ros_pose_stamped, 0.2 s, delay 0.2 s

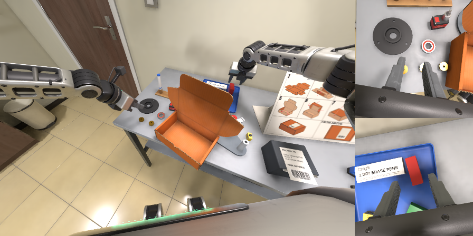R 634 -411 102, 38 -18 -91, -45 -89 -1, 50. L 496 108 129, 41 -40 -82, -73 -69 -3, 30. Base. Head -8 52. Camera 115 -10 492, 61 -9 -78, -14 -99 0
right_pose: {position: {x: 0.6343, y: -0.4106, z: 0.1021}, orientation: {x: 0.950, y: -0.229, z: 0.210, w: 0.045}}
right_gripper: {position: 0.0499}
left_pose: {position: {x: 0.4959, y: 0.1077, z: 0.1293}, orientation: {x: 0.875, y: -0.381, z: 0.279, w: 0.105}}
left_gripper: {position: 0.0301}
base: {forward: 0.0000, left: 0.0000, turn_left: 0.000}
head: {pan: -0.139, tilt: 0.902}

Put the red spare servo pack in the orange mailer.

right_pose: {position: {x: 0.6410, y: -0.4164, z: 0.0597}, orientation: {x: 0.945, y: -0.191, z: 0.262, w: 0.053}}
left_pose: {position: {x: 0.4959, y: 0.1076, z: 0.1292}, orientation: {x: 0.875, y: -0.381, z: 0.279, w: 0.105}}
base: {forward: 0.0001, left: 0.0000, turn_left: 0.000}
